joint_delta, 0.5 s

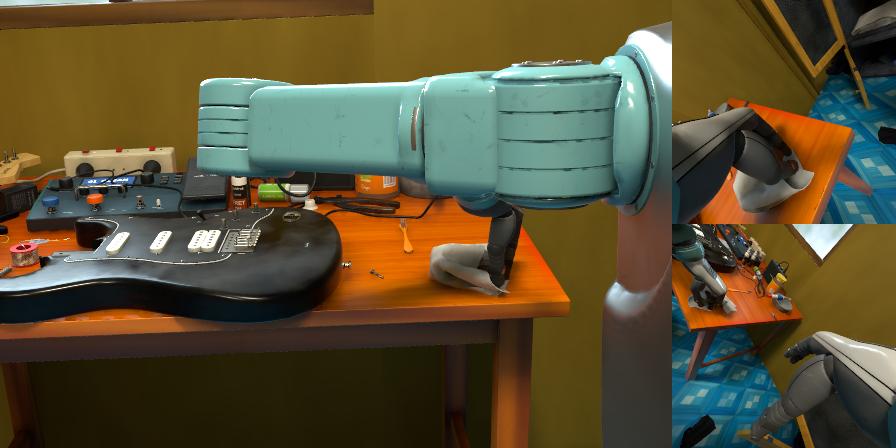R joints 111 46 -73 125 72 -82 54, 520 -120 200, 0 0 -100, 91 42 0, 96, tips 15 -12 123, 21 106 124, 4 106 125. L joints 100 56 -99 118 51 -51 49, 558 188 15, 1 1 -100, -90 44 0, 2, tips 15 -35 123, 16 -59 125, 6 -44 75. Torso joints 127. Camera -482 396 453, 94 0 -33, -1 -100 -4

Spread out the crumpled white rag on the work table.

R499500499500499501500500 L453445535568363224881498t501486496i502513496m500500495
